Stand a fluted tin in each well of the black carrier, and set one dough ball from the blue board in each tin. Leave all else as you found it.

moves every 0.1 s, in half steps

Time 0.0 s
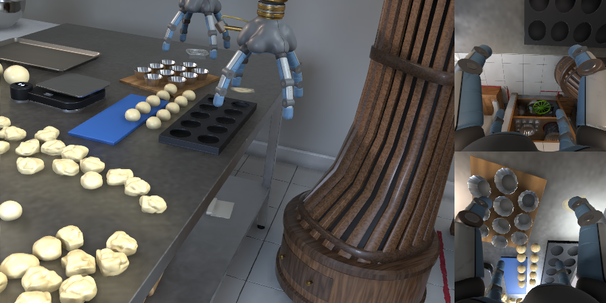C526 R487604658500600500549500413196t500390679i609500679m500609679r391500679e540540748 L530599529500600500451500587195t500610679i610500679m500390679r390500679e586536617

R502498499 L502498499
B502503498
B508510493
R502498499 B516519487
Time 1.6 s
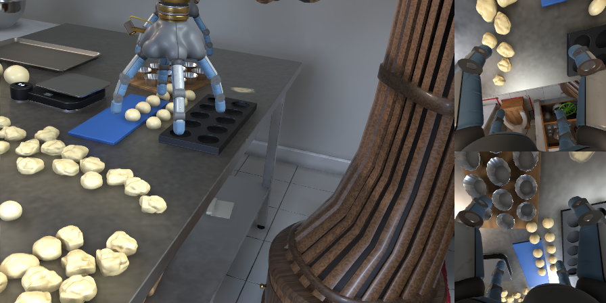C526 R471604636500600500526500403196t500390679i609500679m500609679r391500679e545540711 L480599500501600500474500597195t500610679i610500679m500390679r390500679e557536572

hold
hold
hold
hold
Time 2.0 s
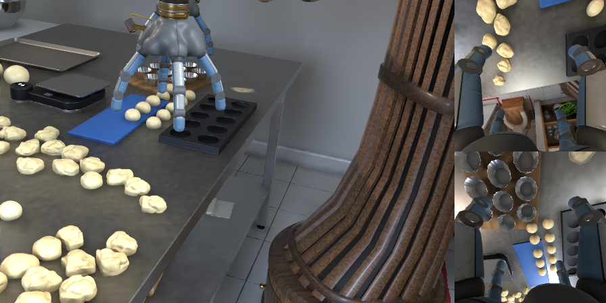C526 R471604637500600500525500403196t500390679i609500679m500609679r391500679e545540711 L480598502500600500475500597195t500610679i610500679m500390679r390500679e557536572

hold
hold
hold
hold
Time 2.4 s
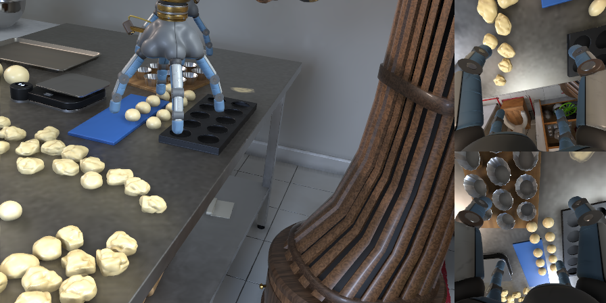C526 R471604636500600500526500403196t500390679i609500679m500609679r391500679e545540710 L480599500500600500474500597195t500610679i610500679m500390679r390500679e556536571

hold
hold
R504500500t500505500i495500500m500495500r505500500 L508500478500496500500
R506500500t500510500i490500500m500490500r510500500 L515500454500492500500
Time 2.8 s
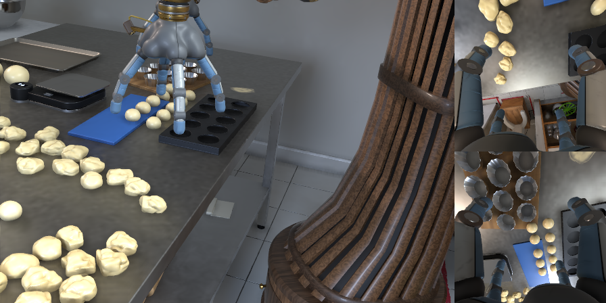C526 R471604637500600500525500403193t500394679i606500679m500606679r394500679e545540710 L481599498500600500472500596195t500610679i610500679m500390679r390500679e556536571

R508500502t500511500i489500500m500489500r511500500 L521500432500488500500
R508502504t500509500i489500500m500489500r511500500 L527498418500484500500
R508502504t500506500i489500500m500489500r511500500 L535498406500482500500
R510502504500498500500t500505500i489500500m500489500r511500500 L539498403500482502500
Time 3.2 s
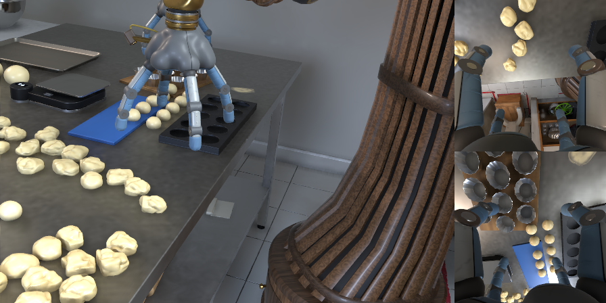C526 R473605638500600500526500403167t500405679i591500679m500591679r409500679e546540711 L487599479501600500461500592195t500610679i610500679m500390679r390500679e552536561

R510504506t500506500i489500500m500489500r511500500 L545498403500482502500e479492448
R510504506t500507500i489500500m500489500r511500500 L547498405500480500500
R512506506t500508500i489500500m500489500r511500500 L551498407498480500500
R512506506t500508500i489500500m500489500r511500500 L555500409498482500500
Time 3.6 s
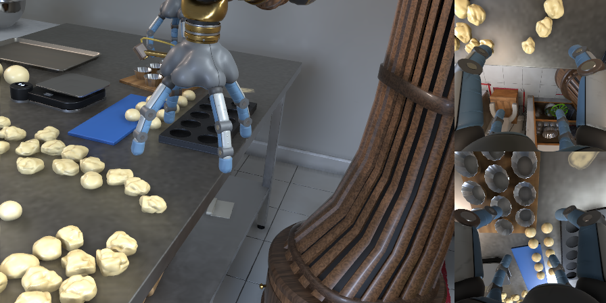C526 R474607640500600500526500404144t500414679i578500679m500578679r422500679e549541713 L497599458500600500448500585195t500610679i610500679m500390679r390500679e549535550

R510504506t500509500i489500500m500489500r511500500 L559500411500482500500
R510504506t500509500i489500500m500489500r511500500 L561500413500480500500
R510506506500498500500t500509500i488500500m500488500r512500500 L563500415498480500500e493492444
R510506506t500509500i488500500m500488500r512500500 L567498417498480500500e493492444
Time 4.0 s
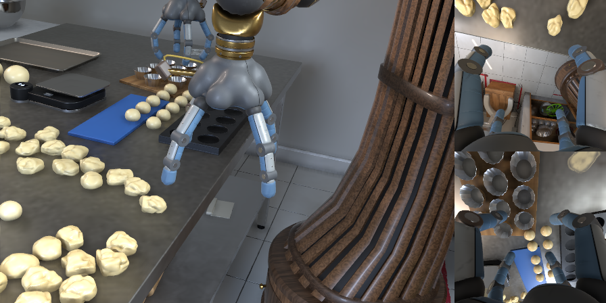C526 R476608641500600500527500404119t500426679i565500679m500565679r435500679e551542714 L511599439500600501435500576195t500610679i610500679m500390679r390500679e548535537

R508506504t500509500i488500500m500488500r512500500 L569498419498482500500e497496442
R506504502t500511500i487500500m500487500r513500500 L573498421498482500500
R504504502t500512500i487500500m500487500r513500500 L577498425500480500500
R504504502t500512500i488500500m500488500r512500500 L579500427500480500500
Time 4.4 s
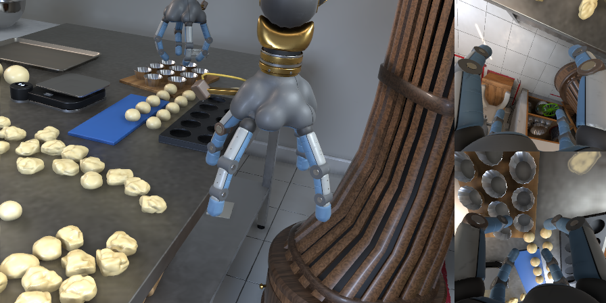C526 R477610642500600500527500404090t500440679i549500679m500549679r451500679e552542714 L527599421500600501425499566195t500610679i610500679m500390679r390500679e548534524

R504504502t500513500i494500500m500494500r506500500 L581500431498482500500
R504502502t500513499i496500499m500496499r504500499 L583500435498482500500
Rt500503499i495500498m500495498r505500498 L579498443498482500500
Rt500510497i482500494m500482494r518500494 L571498453500484500500e509492456
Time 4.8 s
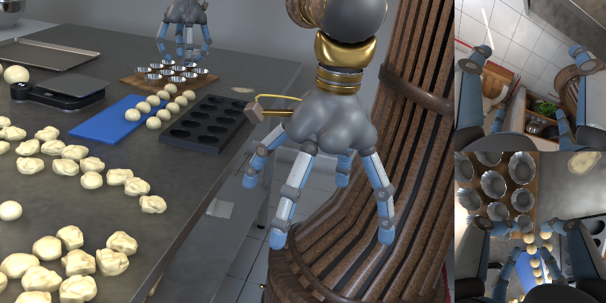C526 R477610642500600500527500404072t500451678i542500678m500542678r458500678e553543714 L544599408500600500416500555195t500610679i610500679m500390679r390500679e551534512

Rt500504500i500500501m500500501r500500501 L555498465500488500500e504492466
R502500500t500507498i494500498m500494498r506500498 L538500477498492498500e504496478
Rt500500502i509500503m500509503r491500503 L520498488498496498500e504500490
Rt500499501 L506498498
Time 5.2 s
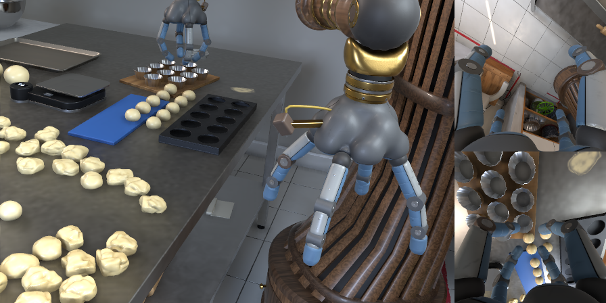C526 R477610642500600500527500404062t500457678i539500678m500539678r461500678e553542714 L551599403500600500414500550195t500610679i610500679m500390679r390500679e552533507

hold
L502498502
hold
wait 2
R502496500 L504498500
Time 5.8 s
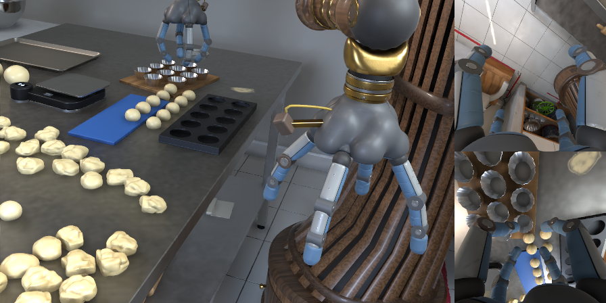C526 R477610642500600500527500404068t500456679i543500679m500543679r457500679e553542714 L551599403500600500414500550195t500610679i610500679m500390679r390500679e552533507

hold
hold
hold
R496518508
R490540516
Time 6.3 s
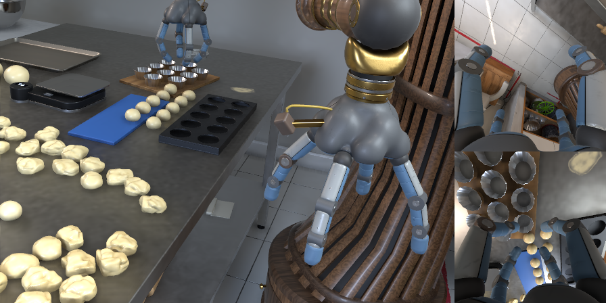C526 R477612642500600500527500404068t500456679i543500679m500543679r457500679e553543714 L551599403500600500414500550195t500610679i610500679m500390679r390500679e552533507

R486558520
R484566518500500502500
R492558510
R500542504
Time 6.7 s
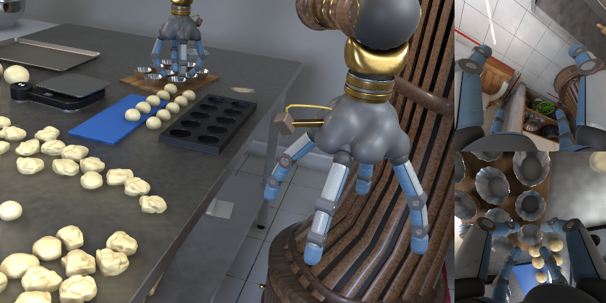C526 R473625646500600500527500404068t500456679i543500679m500543679r457500679e554545712 L551599403500600500414500550195t500610679i610500679m500390679r390500679e552533507

R504522500
hold
R502498500
hold
Rt500502500i497500500m500497500r503500500
